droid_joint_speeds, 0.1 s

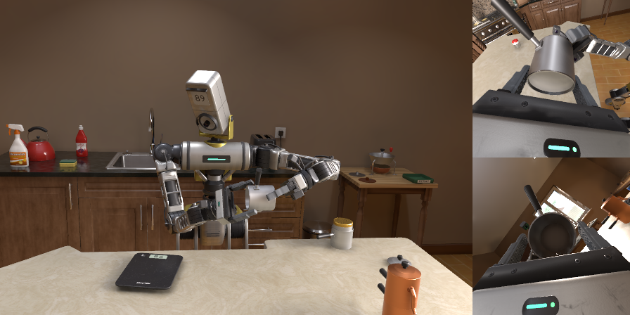R joints 30 -11 -13 88 -86 44 -26, 541 79 251, 38 82 43, 76 0 -66, 100. L joints 87 53 -76 83 -39 58 -87, 540 134 247, 19 -90 -38, -90 -1 -43, 80. Torso joints 440. Base. Camera 1779 -145 661, -97 13 -22, 13 99 4

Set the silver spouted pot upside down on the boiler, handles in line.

[-0.03, 0.31, 0.19, 0.19, 0.18, 0.19, 0.16, 0.09, 0.00, 0.00, 0.00, -0.01, 0.00, 0.00, 0.00, 0.36, 0.000, 0.000, 0.000, 0.00]
